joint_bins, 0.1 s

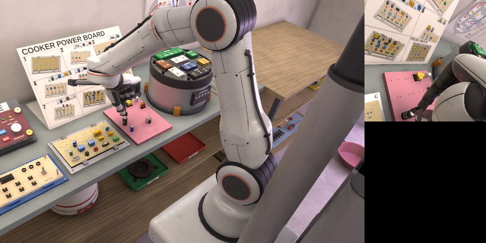R joints -11 19 115 -72 57 82, 603 -33 79, -11 -17 -98, 67 -74 5, 0, tips 21 57 176, 23 77 178, 9 64 89, -15 60 80, -31 59 72. Torso joints 471. Base. Camera -111 488 780, 49 -60 -64, -69 -71 15

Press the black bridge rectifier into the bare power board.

124 137 113 133 152 131 0 128 128 128 128 128 128 128 128 128 128 128 128 128 128 128 128 128 128 128
